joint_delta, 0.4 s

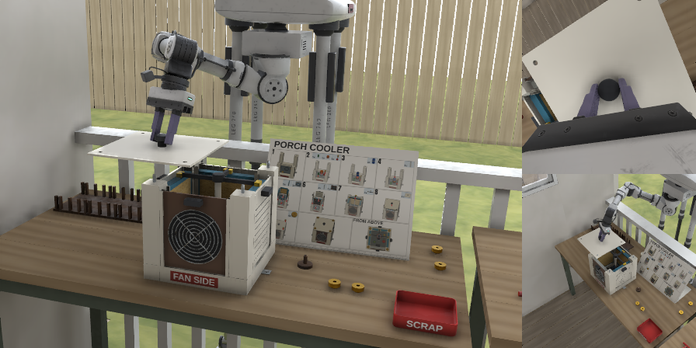R joints 57 110 -87 91 -87 79 52, 846 -111 318, 36 -10 -93, -27 -96 0, 35. Torso joints 655. Base. Camera 2147 493 658, -93 -25 -29, -27 96 3

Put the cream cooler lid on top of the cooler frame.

R389495531505472564611490 T501 B500500500
